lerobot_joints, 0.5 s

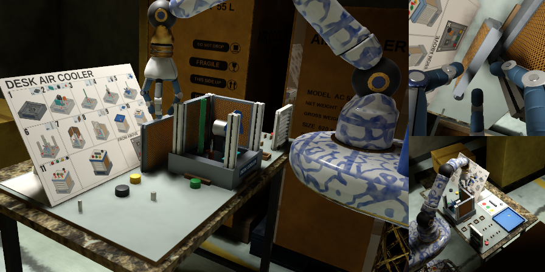R joints -14 41 16 78 -12 63 -148, 557 227 177, 0 0 -100, -100 -1 0, 40, tips 0 -28 146, 24 14 147, -24 14 147. Torso joints 540. Base. Camera -36 998 437, 48 -82 -32, -85 -52 6
{"j1.pos": -14.2, "j2.pos": 40.6, "j3.pos": 16.4, "j4.pos": 78.0, "j5.pos": -11.8, "j6.pos": 63.2, "j7.pos": -148.3, "grip.pos": 28, "thumb_x.pos": 0.0, "thumb_y.pos": -28.2, "thumb_z.pos": 146.5, "index_x.pos": 24.2, "index_y.pos": 14.0, "index_z.pos": 146.7, "middle_x.pos": -23.8, "middle_y.pos": 14.5, "middle_z.pos": 146.6, "t1.pos": 539.8, "forward.pos": 0.0, "left.pos": 0.0, "turn_left.pos": 0.0}

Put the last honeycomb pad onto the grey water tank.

{"j1.pos": -14.2, "j2.pos": 41.1, "j3.pos": 16.3, "j4.pos": 79.0, "j5.pos": -12.1, "j6.pos": 61.6, "j7.pos": -147.8, "grip.pos": 22, "thumb_x.pos": 0.0, "thumb_y.pos": -23.2, "thumb_z.pos": 146.5, "index_x.pos": 20.2, "index_y.pos": 11.0, "index_z.pos": 146.7, "middle_x.pos": -19.8, "middle_y.pos": 11.5, "middle_z.pos": 146.6, "t1.pos": 539.7, "forward.pos": 0.0, "left.pos": 0.0, "turn_left.pos": 0.0}
